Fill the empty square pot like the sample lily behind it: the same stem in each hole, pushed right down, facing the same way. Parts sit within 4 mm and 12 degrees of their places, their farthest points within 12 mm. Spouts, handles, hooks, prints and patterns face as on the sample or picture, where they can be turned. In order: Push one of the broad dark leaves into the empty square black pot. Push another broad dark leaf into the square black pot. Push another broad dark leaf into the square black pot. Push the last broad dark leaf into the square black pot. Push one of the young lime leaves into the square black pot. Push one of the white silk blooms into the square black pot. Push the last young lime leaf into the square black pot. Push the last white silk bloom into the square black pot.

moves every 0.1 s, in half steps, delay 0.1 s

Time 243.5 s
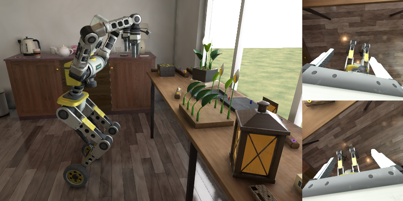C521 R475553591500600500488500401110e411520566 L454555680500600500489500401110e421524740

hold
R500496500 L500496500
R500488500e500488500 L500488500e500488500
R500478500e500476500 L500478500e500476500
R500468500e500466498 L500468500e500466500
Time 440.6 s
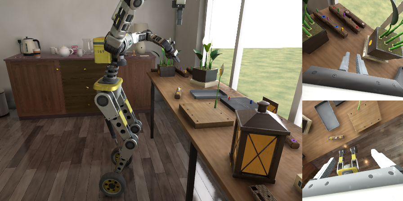C521 R539505572500600500491500400110e476473544 L558582708556571543564496423020e490531745

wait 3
B500500497
B500500490
B500500480
R500500498 B500500468
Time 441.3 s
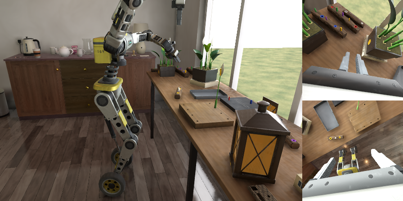C521 R538505570500600500490500401110e475473543 L559582705557571542562496422020e492531744

B500500458
B500500449
R498500498 L500500498 B500500441
L502500498 B500500433
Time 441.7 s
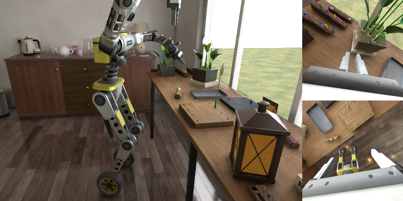C521 R529505557500600500476500403110e465473539 L569582688562571534551496414020e505531737

B500500428
R500500498 B500500424
B500500421
B500500420
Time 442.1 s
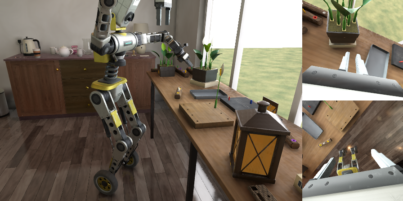C521 R511505538500600500456500410110e446473535 L579582657568571520532496405020e527531720

B500500421
B500500423
B500500426
B500500432
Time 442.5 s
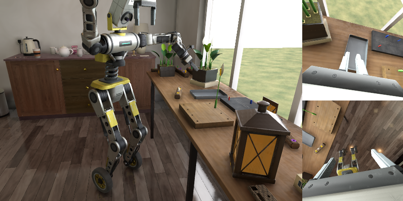C521 R488505523500600500436500423110e424473535 L582582623570571503509496400020e547531695

B500500439
B500500446
R502500502 B500500455
L500500502 B500500465
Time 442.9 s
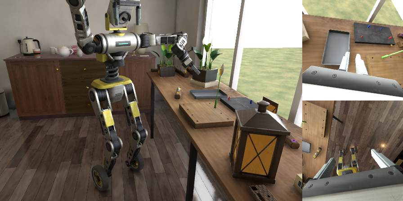C521 R469505515500600500423500436110e407473539 L579582597570571491491496401020e558531673

B500500475
L500500502 B500500486
R502500502 L500500502
hold
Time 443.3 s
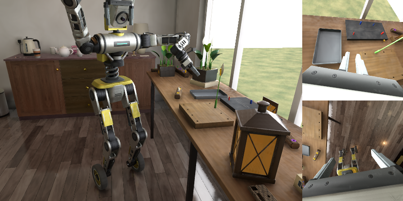C521 R462505513500600500419500441110e400473541 L577581588569571486484496401020e561531663

hold
hold
R500500498
hold
hold
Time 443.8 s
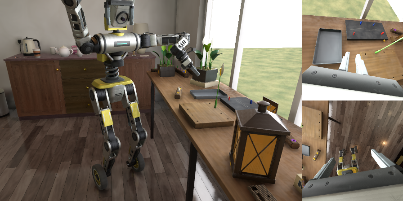C521 R462505513500600500419500441110e400473541 L577581588569571486484496401020e561531664

hold
L498504484
L495508462500498502500
L496514428500494502500
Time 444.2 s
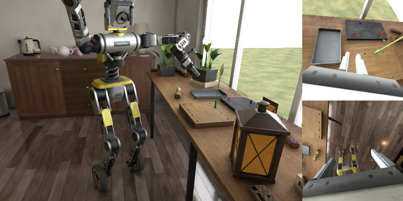C521 R462505513500600500419500441110e400473541 L577582586569571486484496401020e561531662

L497518399502492502500
L503522380502486502500e492502360
L512524375502482502500e477504354
L521524382502480500500
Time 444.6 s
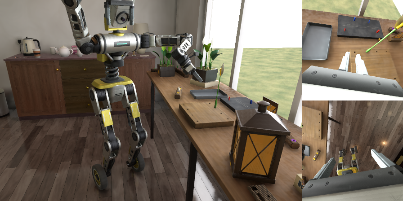C521 R463505513500600500419500441110e401473541 L577586564569572493493497400020e561532639

L527524393502478498500
L532522415502480498500
L539516438501482496500
L537510464501488496500
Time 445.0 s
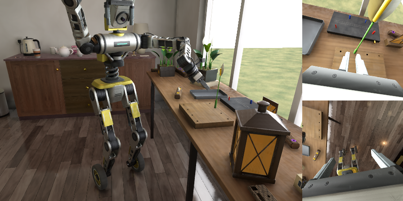C521 R462505513500600500419500441110e401473541 L583591543569572506509500400020e552536612

L528504484500494498500
L518502497
L508500501
hold
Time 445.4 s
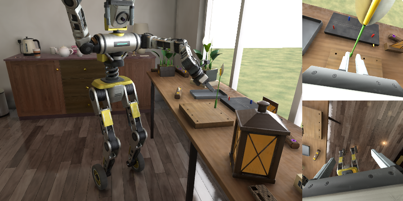C521 R463505513500600500419500441110e401473541 L588592540570571510514500401020e547539605

hold
hold
L514500500500498498500
L528502500
L537504503502496500500
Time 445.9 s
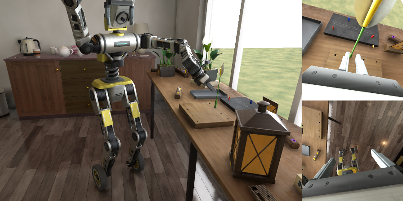C521 R462505513500600500419500441110e401474541 L590592540571570510514499401020e547539605

L539504504502496500500
L531504504
L521502503500498498500
hold
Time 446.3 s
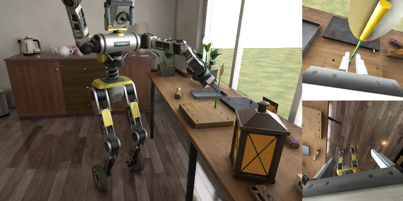C521 R463505513500600500419500441110e401474541 L597593541570570512516500401020e546540604

hold
L500500500
L500500500500500500480
hold
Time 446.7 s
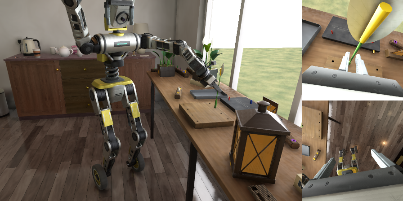C521 R462505513500600500419500441110e401474541 L598593541571570512517500401019e546540603

L500500500
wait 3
L500488500
L500474500e503478504
Re500498500 L500462500
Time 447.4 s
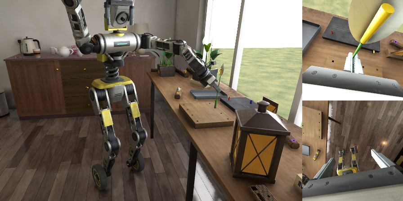C521 R463505513500600500419500441110e401474541 L598592541571569512517500401004e546540604

L499456504
L493458521500504500500
L486458542500508500500
L476470568500510500500e549470584
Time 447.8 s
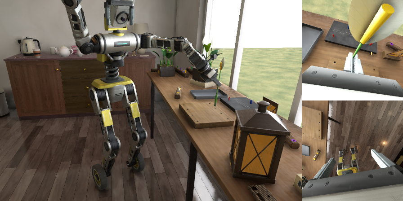C521 R462505513500600500419500441110e400473541 L597583542571569511516500401004e549535607

L470478585500512500500e547470600
L466486598500514502500
L461490609502516502500
L460486611502518502500
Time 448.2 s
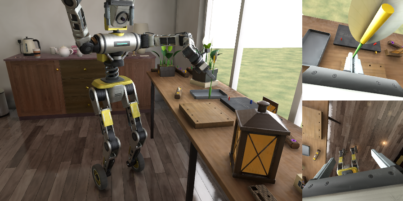C521 R462505513500600500419500441110e400473541 L591578559572569504506500400004e559529628

L460488611502518502500e512494624
L459488607502516502500e501498621
L456490601500516502500e491506619
L462494584500514500500e484508599
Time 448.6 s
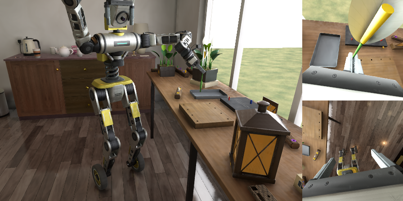C521 R462505513500600500419500441110e400473541 L582575583571570495493500400004e562528655

L468496561500512498500
L479498537500508498500
L489498520
L495500509
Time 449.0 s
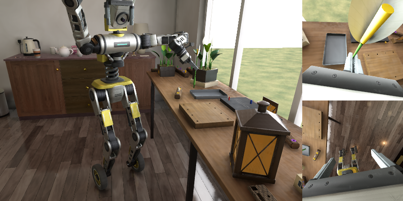C521 R462505513500600500419500441110e401474542 L575574597571569488483500401004e559530672

hold
hold
hold
L500500500500502500500 B500500504
B500500512
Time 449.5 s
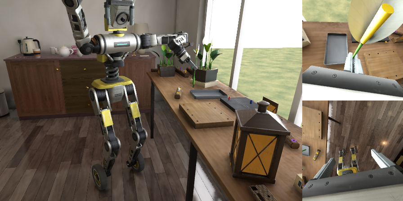C521 R463505513500600500419500441110e401474542 L575574598571569488483500401004e558531673

B500500523
L500500502 B500500534
R502500502 B500500544
L500500502 B500500553
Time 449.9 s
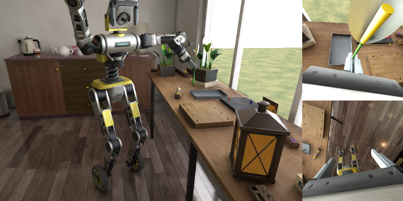C521 R469505515500600500423500436110e406474540 L576574607572569492489500401004e555531681

B500500561
R502500500 L500500502500498500500 B500500567
B500500573
B500500577
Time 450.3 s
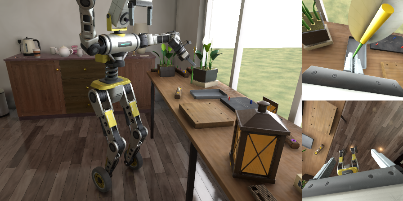C521 R489505523500600500436500423110e422474536 L577574632572569505507500400004e544531701

L500500502 B500500579
B500500580
B500500579
B500500577
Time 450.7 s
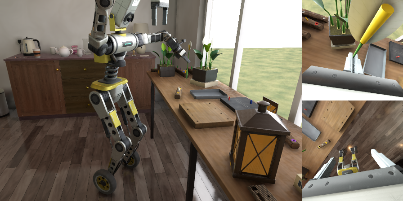C521 R512505538500600500456500410110e444474535 L572574665569569522530500405004e523531724

B500500573
B500500568
B500500561
B500500553
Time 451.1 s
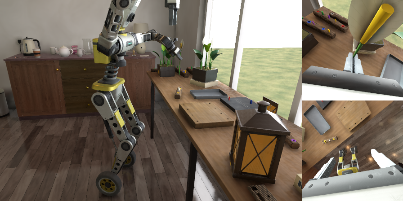C521 R529505557500600500476500403110e464474539 L560574694563569536551500414004e499531741

L502500498 B500500543
B500500534
R500500498 B500500523
B500500513
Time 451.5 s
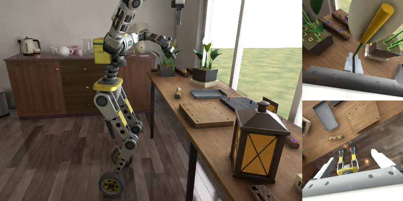C521 R538505571500600500490500401110e476474544 L550574711557569544562500421004e483531749

R497500496 L502500498
hold
hold
hold
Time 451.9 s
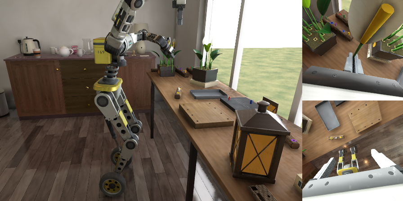C521 R539505572500600500492500400110e477474545 L548574713556569546564500423004e481531750

L500500500500502500500
hold
hold
L509492509498500502500
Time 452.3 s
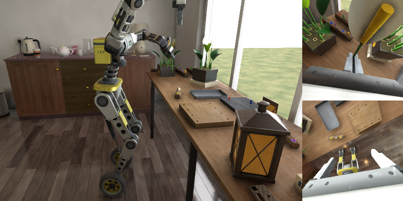C521 R539505572500600500492500400110e477474545 L548574713556569545563500422004e481531750

L519482519495500507500
L517462534492506511500
L503446548490514514500
L472436559490524514500
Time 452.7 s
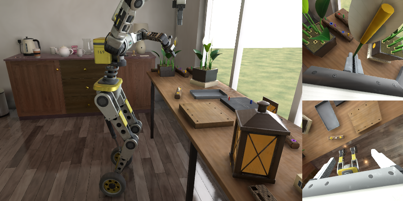C521 R539505572500600500492500400110e477474545 L551570717553573542562500421004e478530751

L441438565492532511500
L424452576495534505500
L422472588498534500500
L436496600503532493500e372578484
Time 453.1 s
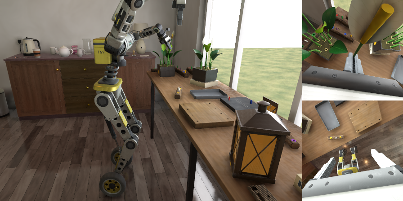C521 R539505572500600500492500400110e477474545 L541557731555579526544499410004e455538756

L455516608506530487500e389574472
L484530611508526483500e417556470
L508536608508520483500e452534479
L522540582506512487500e484518490
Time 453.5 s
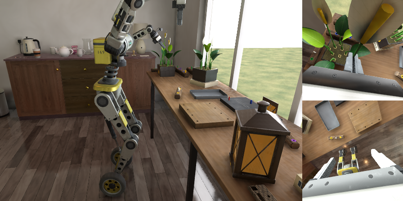C521 R539505573500600500492500400110e477474545 L531559753566574514523498403004e431552751

L526542551505506491500
L517532522
L505522505
L500510500502500500500
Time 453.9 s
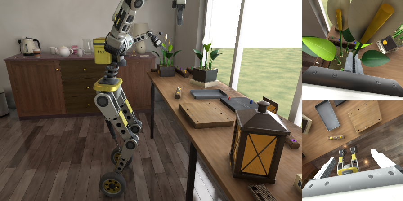C521 R539505573500600500492500400110e477474545 L536567766572568512517499401004e429555749

hold
hold
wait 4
L502502500
L502504498500502500500
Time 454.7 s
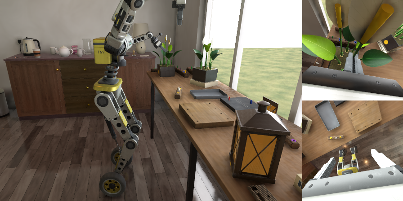C521 R539505572500600500492500400110e477474545 L536569766572568512517500401004e428555749

L502506498
L500508500
L500510502
L500512500
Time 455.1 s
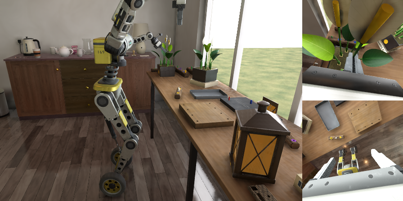C521 R539505572500600500492500400110e477474545 L536570766572568512516500401004e428555749

L500512500
L500512500
L500514500
L500514500
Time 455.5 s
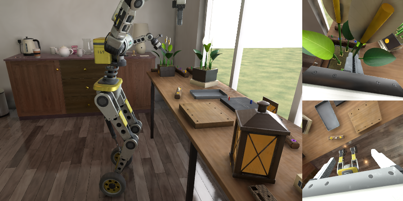C521 R539505572500600500492500400110e477474545 L536572766572568512516500401004e428555749

L500514500
L500512500
L500512500
L502514500
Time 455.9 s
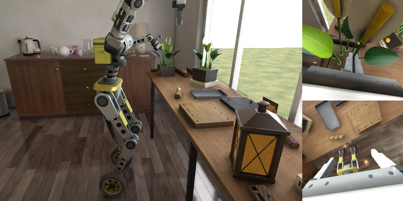C521 R539505572500600500492500400110e477474545 L536574766572568512516500401004e427555749

L502514500498500502500e504506499
L500512500
L500514500499500504500
hold
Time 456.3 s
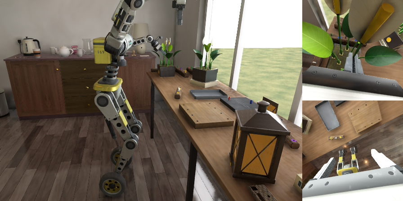C521 R539505572500600500492500400110e477474544 L536576766572568512516500401004e427556748

hold
L498514500
hold
Re499486492 L500512500498500502500e498488498
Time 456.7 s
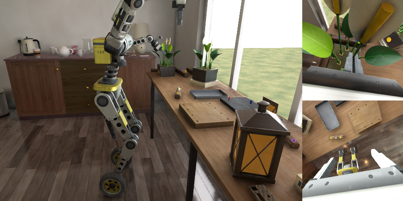C521 R539505572500600500492500400110e477474544 L536576766572568512516501401004e427556748

L500504500498500500500
L500502500498500500516
hold
hold
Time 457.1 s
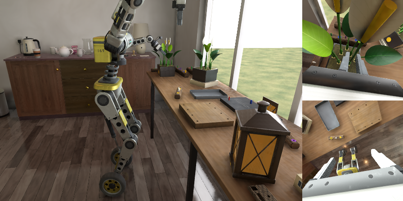C521 R539505573500600500492500400110e477472543 L536576766572568512516500401020e426555748

L500496500
hold
hold
hold
L486498498
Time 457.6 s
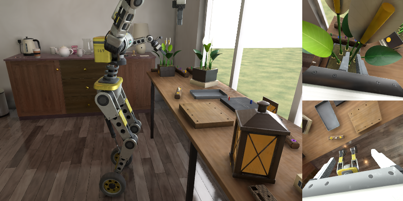C521 R539505572500600500492500400110e477472543 L536576766572568512516500401020e427554748

L471494494
L458482488
L453466481
L441442470e462514477
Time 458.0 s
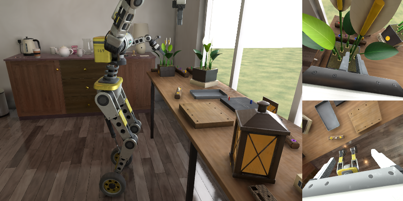C521 R539505573500600500492500400110e477472543 L530574764572568512516500401020e422556746

L429422460e464512477
L423412457e467506479
L425412456e475500483
L436426463e484498490
